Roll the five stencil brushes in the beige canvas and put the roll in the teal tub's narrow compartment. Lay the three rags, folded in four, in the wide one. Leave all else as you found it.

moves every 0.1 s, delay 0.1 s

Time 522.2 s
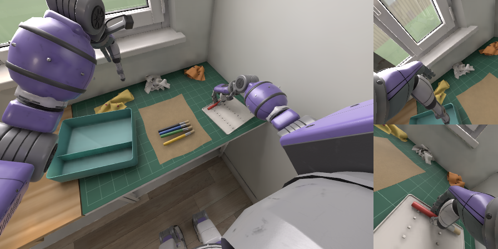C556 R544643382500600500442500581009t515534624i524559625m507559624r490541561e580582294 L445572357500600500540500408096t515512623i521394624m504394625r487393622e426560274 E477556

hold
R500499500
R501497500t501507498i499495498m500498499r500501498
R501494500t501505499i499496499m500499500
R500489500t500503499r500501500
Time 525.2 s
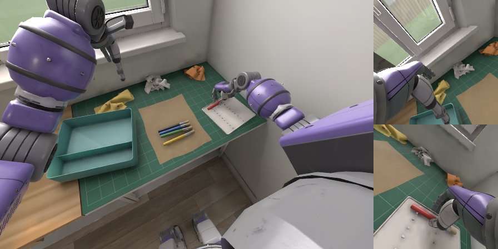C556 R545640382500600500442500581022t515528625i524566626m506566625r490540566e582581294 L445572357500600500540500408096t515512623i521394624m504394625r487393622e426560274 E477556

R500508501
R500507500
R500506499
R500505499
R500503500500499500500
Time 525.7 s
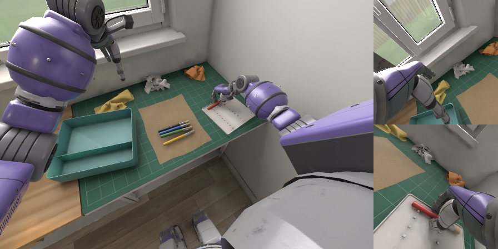C556 R545644382500600500442500582022t515528625i524566626m506566625r490540566e580581294 L445572357500600500540500408096t515512623i521394624m504394625r487393622e426559274 E477556

hold
R500501500500500500500i500501500
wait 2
Rt500507499i500495500m500496500
hold
Ri500495500m500495500
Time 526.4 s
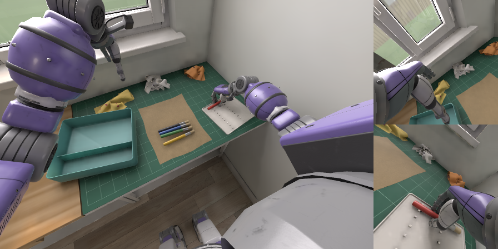C556 R545644382500600500442500581020t515529625i524564625m506564625r490540566e580582294 L445572358500600500540500408096t515512623i521394624m504394625r487393622e426560274 E477556

Rt500504500i500499500m500495500
Rt500501500i500498500m500499500
Rt501506498i499497499m500499499r500501499
Rt501510496i499494498m500497497r500500497
Rt501511497m500495498
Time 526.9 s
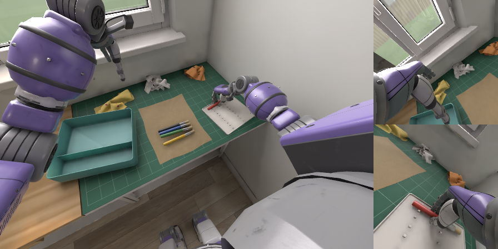C556 R545644382500600500442500581013t515533625i524561626m506561626r490540565e580582294 L445572358500600500540500408096t515512623i521394624m504394625r487393622e426560274 E477556

Rt501511497i499494498r500500497
Rm500495498r500500497
hold
Rr500500497
hold
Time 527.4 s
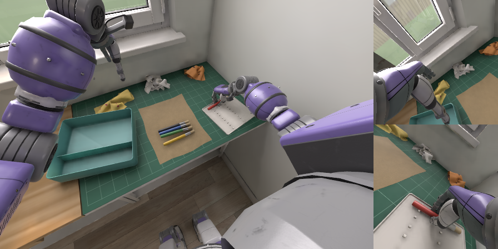C556 R545644382500600500442500581011t515534624i523560625m507561625r490540561e580582294 L445572357500600500540500408096t515512623i521394624m504394625r487393622e426559274 E477556

Rr500501497
R500497500
R500494500
R500490500r500501499
R499487499
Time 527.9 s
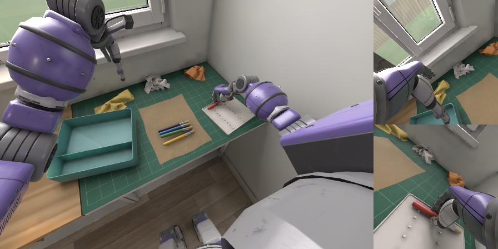C556 R545643382500600500442500581011t515534624i523560625m507561625r490541557e581581294 L445572357500600500540500408096t515512623i521394624m504394625r487393622e426560274 E477556

R498485498
R495486493r500501499
R488489486500501500500
R481493477500502500500
R476497471500503501500
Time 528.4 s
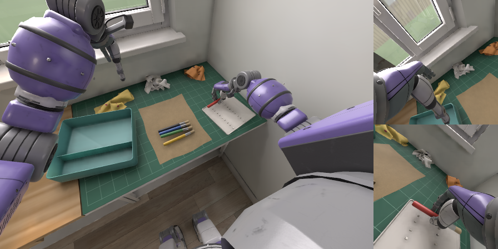C556 R542637379500600500442500581011t515534624i523560625m507561625r490543556e584581292 L445572357500600500540500408096t515512623i521394624m504394625r487393622e426559274 E477556

R474499467499503501500
R472500465499503500500
R472500465500503500500
R472501465500503500500
R472501466500503500500
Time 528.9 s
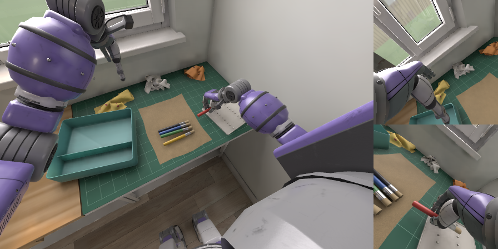C556 R528636362500600500447500585011t515534624i523560625m507561625r490543556e585587281 L445572357500600500540500408096t515512623i521394624m504394625r487393622e426559274 E477556

R471500465500503500500
R472500465500503500500
R473500466499503500500
R472501466499503500500
R472501466500503500500
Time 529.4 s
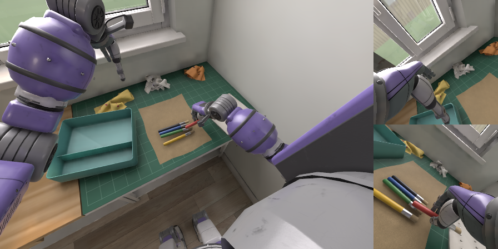C556 R514636344500600500452500588011t515534624i523560625m507561625r490543556e580594271 L445572357500600500540500408096t515512623i521394624m504394625r487393622e426559274 E477556

R472500466500503500500
R472500466500503500500
R473502466499503500500
R477504471499503500500
R483506478500502500500
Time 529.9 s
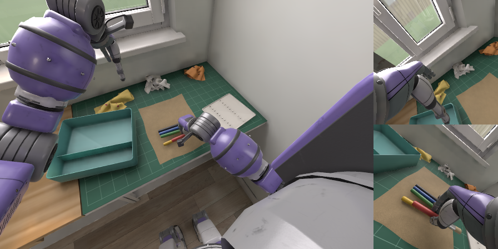C556 R500636326500600500457500590011t515534624i523560625m507561625r490543556e570600260 L445572357500600500540500408096t515512623i521394624m504394625r487393622e426559274 E477556

R490511487
R495514494
R498513498
R499511500
R499508501
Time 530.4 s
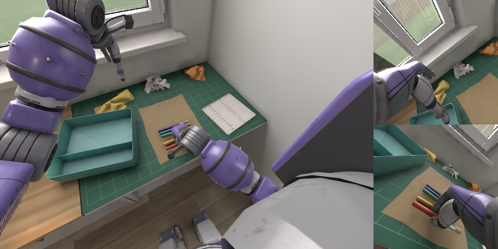C556 R495641320500600500459500591011t515534624i523560625m507561625r490543556e566602255 L445572358500600500540500408096t515512623i521394624m504394625r487393622e426559274 E477556

R499505502
R499502504
R498500504
R498500504
R498500504
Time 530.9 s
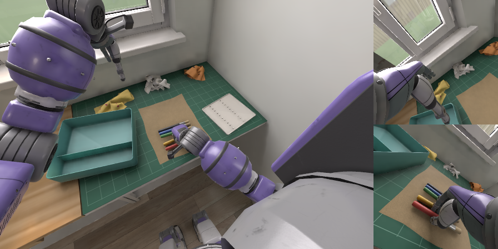C556 R494644321500600500458500591011t515534624i523560625m507561625r490543556e565602255 L445572358500600500540500408096t515512623i521394624m504394625r487393622e426559274 E477556

R498500505
R498501505
R498500504
R498500504
R498501504
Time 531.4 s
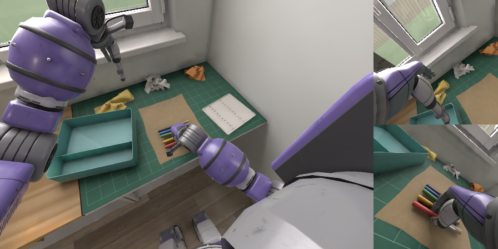C556 R493644323500600500458500591011t515534624i523560625m507560625r490543556e564602257 L445572357500600500540500408096t515512623i521394624m504394625r487393622e426560274 E477556

R499501504
R499501503
hold
R499500501
hold
